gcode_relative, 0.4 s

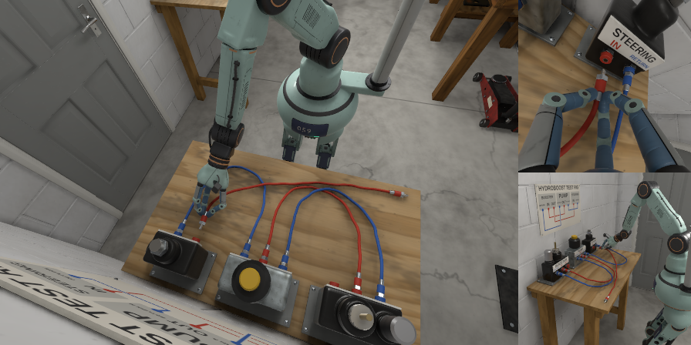R 556 -237 959, 76 -17 -63, -12 -99 12, 4, tips 0 -20 145, 4 2 147, -5 1 147. Base. Camera 740 57 1631, -45 -22 -86, -29 95 -8

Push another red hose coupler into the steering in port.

G91 G1 X8.6 Y0.7 Z-6.8 A0.0 B0.2 C0.0 S37.1
M100 (thumb) 0.0 -8.5 7.0
M100 (index) 7.0 4.5 15.0
M100 (middle) -7.1 3.5 15.1
